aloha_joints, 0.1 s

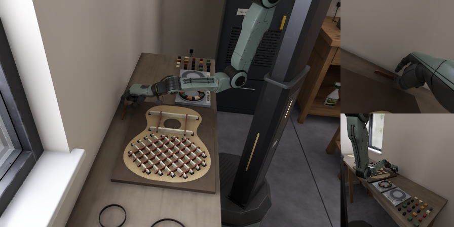R joints -64 3 95 -42 -50 53, 432 478 30, 35 24 -91, 83 37 42, 0, tips 23 62 143, 27 94 150, 7 48 78, -13 45 71. Torso joints 723. Base. Camera -423 1206 865, 50 -61 -61, -75 -66 5
[-1.109, 0.054, 1.663, -0.728, -0.877, 0.928, 0.00, 0.023, 0.062, 0.143, 0.027, 0.094, 0.150, 0.007, 0.048, 0.078, -0.013, 0.045, 0.071, 0.723, 0.000, 0.000, 0.000]

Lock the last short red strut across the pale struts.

[-1.104, 0.060, 1.664, -0.708, -0.882, 0.907, 0.09, 0.020, 0.042, 0.149, 0.019, 0.090, 0.150, 0.008, 0.052, 0.089, -0.013, 0.048, 0.080, 0.723, 0.000, 0.000, 0.000]
